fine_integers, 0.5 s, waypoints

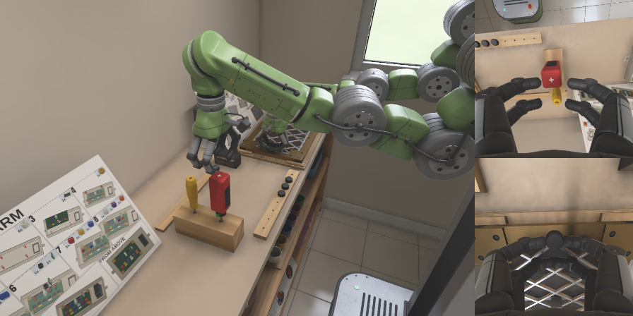R 586 -144 27, 1 1 -100, 100 0 1, 19, tips 18 -16 129, 18 19 130, -18 5 129, -18 -5 130. L 567 323 265, 0 0 -100, 12 99 0, 36, tips 19 26 131, 18 -26 131, -18 -26 131, -18 26 131. Base. Camera 259 820 676, 37 -74 -56, -90 -44 -3
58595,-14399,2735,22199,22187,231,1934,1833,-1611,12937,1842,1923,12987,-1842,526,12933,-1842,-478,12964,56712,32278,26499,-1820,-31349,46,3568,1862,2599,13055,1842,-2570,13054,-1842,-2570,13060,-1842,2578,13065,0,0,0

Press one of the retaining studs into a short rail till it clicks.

58570,-14390,2703,22216,22191,-5,2271,1830,-1851,12969,1842,2103,13042,-1842,793,12952,-1842,-588,12997,56886,32261,26450,-1818,-31336,45,3610,1862,2642,13100,1842,-2557,13088,-1842,-2557,13094,-1842,2607,13076,4,-12,-2
